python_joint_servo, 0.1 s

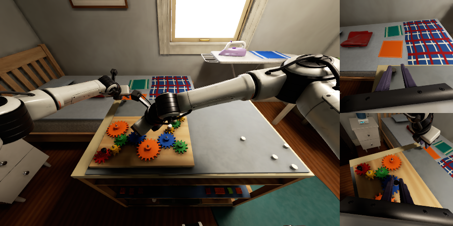R joints 98 17 -107 106 -119 45 53, 490 101 96, 41 49 -77, 78 -63 1, 19. L joints 87 20 -107 47 -112 39 48, 796 223 59, 70 3 -72, 4 -100 0, 33. Torso joints 316. Base. Camera 152 -8 489, 73 -8 -68, -10 -99 0
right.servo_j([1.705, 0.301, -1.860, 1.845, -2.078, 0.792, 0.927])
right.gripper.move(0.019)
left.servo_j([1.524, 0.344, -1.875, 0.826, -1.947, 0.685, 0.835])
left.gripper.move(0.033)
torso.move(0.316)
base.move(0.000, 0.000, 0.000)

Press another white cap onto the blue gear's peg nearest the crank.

right.servo_j([1.690, 0.277, -1.852, 1.836, -2.089, 0.783, 0.927])
right.gripper.move(0.000)
left.servo_j([1.524, 0.344, -1.874, 0.826, -1.946, 0.684, 0.834])
